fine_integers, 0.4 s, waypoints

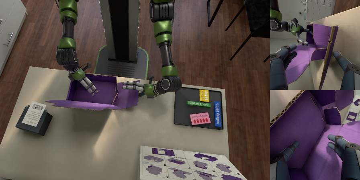R 499 -66 60, 42 54 -73, 46 57 69, 76, tips 0 -51 146, 12 42 147, -12 42 146. L 481 132 79, 2 -97 -26, -1 26 -97, 100, tips 0 59 146, 12 -57 147, -12 -58 147. Base. Camera 879 193 1034, -39 -3 -92, -12 99 2
49854,-6561,5954,8950,25704,10244,7641,0,-5122,14572,1151,4223,14657,-1152,4235,14644,48087,13248,7927,-262,24818,-19095,9993,0,5950,14559,1152,-5738,14657,-1151,-5768,14667,0,0,0

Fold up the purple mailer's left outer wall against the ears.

49926,-7093,3534,9169,25611,9993,7004,0,-4422,14572,1152,4257,14658,-1152,4274,14645,48053,13245,7936,-257,24817,-19092,9983,0,5862,14538,1152,-5774,14652,-1152,-5764,14647,10,-2,2
